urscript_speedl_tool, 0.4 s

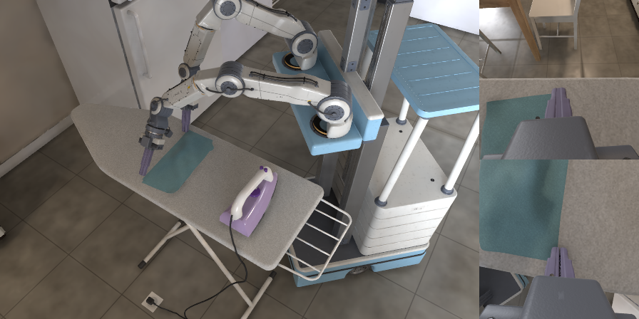R -253 1141 1184, -15 94 -31, -89 0 46, 1. L -380 1112 935, -33 74 -59, -87 0 49, 0. Camera 2035, -2 75 66, 100 3 0

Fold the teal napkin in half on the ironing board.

speedl(in_tool([0.000, 0.000, 0.000, 0.00, 0.00, 0.00]), a=5) # right
rq_move(239) # right
speedl(in_tool([-0.041, -0.004, 0.027, -0.01, 0.00, 0.01]), a=5) # left
rq_move(255) # left
